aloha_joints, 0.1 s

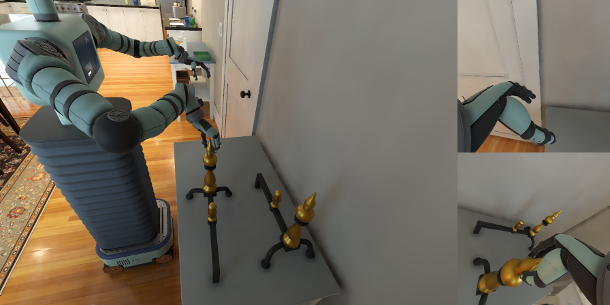R joints 54 62 -63 115 81 -121 151, 455 -286 1078, 0 0 -100, 67 -74 0, 24, tips 12 20 104, 18 57 105, 3 57 105. L joints 32 58 -31 122 55 -79 124, 500 201 1158, 32 -56 -76, -87 -50 0, 69, tips 13 1 104, 18 -81 106, 3 -80 106. Torso joints 424. Base. Camera 350 -865 1552, 22 73 -64, 97 -24 6
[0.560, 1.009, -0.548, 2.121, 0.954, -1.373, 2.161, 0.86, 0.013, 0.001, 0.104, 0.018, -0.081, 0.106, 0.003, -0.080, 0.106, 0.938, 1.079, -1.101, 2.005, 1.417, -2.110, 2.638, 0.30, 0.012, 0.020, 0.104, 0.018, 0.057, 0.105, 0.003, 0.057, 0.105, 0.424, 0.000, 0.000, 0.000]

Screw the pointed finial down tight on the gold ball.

[0.559, 1.009, -0.548, 2.121, 0.954, -1.372, 2.161, 0.86, 0.013, 0.002, 0.104, 0.018, -0.081, 0.106, 0.003, -0.081, 0.106, 0.935, 1.083, -1.097, 2.011, 1.407, -2.096, 2.615, 0.31, 0.012, 0.019, 0.104, 0.018, 0.058, 0.105, 0.003, 0.058, 0.105, 0.424, 0.000, 0.000, 0.000]
